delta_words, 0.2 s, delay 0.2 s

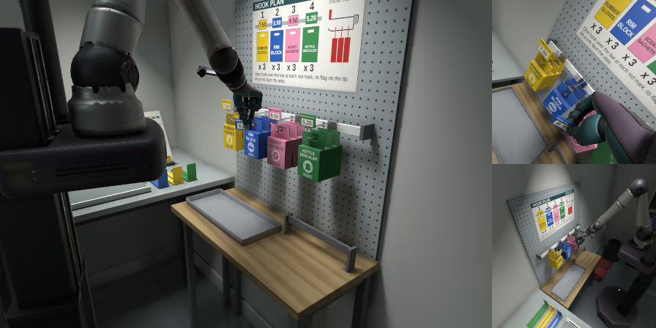R 0 189 1037, 8 99 12, 50 -14 85, 0, tips 15 40 124, 23 52 125, 6 54 125, -10 43 56, -22 42 51. Base. Camera 606, 0 31 95, 100 0 0

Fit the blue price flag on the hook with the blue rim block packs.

R left 3 up 59 away 65 tipaway 1 cw 19t501510497i499494498m500495497r500499500l501500500 B500500500
